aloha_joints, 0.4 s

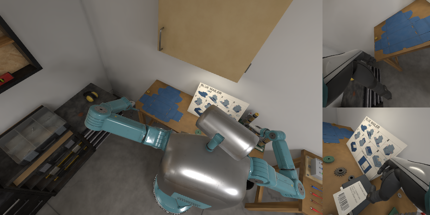R joints 3 60 3 115 77 -66 7, 413 -327 176, -10 28 -95, 95 32 0, 27, tips 16 18 107, 16 76 108, 7 44 74. L joints 32 121 -64 122 78 -26 38, 285 526 192, -17 -4 -98, -95 -26 17, 96, tips 15 12 123, 21 -106 124, 4 -106 125. Torso joints 374. Base. Camera -232 159 1149, 55 15 -82, 32 -95 4
[0.554, 2.115, -1.110, 2.136, 1.365, -0.447, 0.663, 1.00, 0.015, 0.012, 0.123, 0.021, -0.106, 0.124, 0.004, -0.106, 0.125, 0.057, 1.054, 0.053, 2.013, 1.347, -1.147, 0.115, 0.28, 0.016, 0.018, 0.107, 0.016, 0.076, 0.108, 0.007, 0.044, 0.074, 0.374, 0.000, 0.000, 0.000]

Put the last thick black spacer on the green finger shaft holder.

[0.554, 2.115, -1.110, 2.135, 1.367, -0.445, 0.662, 1.00, 0.015, 0.012, 0.123, 0.021, -0.106, 0.124, 0.004, -0.106, 0.125, 0.399, 0.957, -0.233, 1.811, 1.532, -1.339, -0.357, 0.27, 0.016, 0.018, 0.107, 0.016, 0.076, 0.107, 0.007, 0.044, 0.074, 0.374, 0.000, 0.000, 0.000]
